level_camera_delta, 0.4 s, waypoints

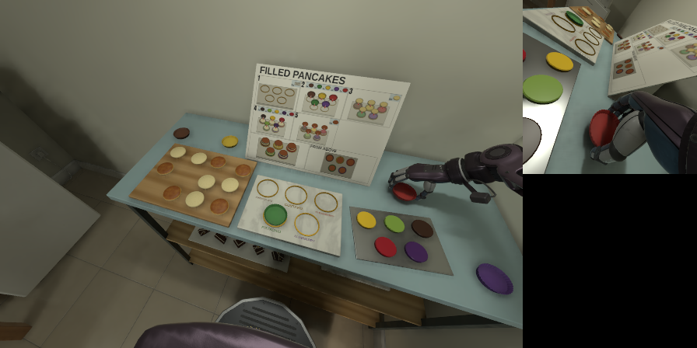R 424 478 322, 0 100 0, -81 0 59, 59, tips 13 4 104, 18 75 105, 3 76 105, -10 70 103, -23 72 92. Base. Camera 506, 0 77 63, 100 0 0

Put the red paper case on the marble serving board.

R479486489500500500498t500501500i500499500m500499500l500500500
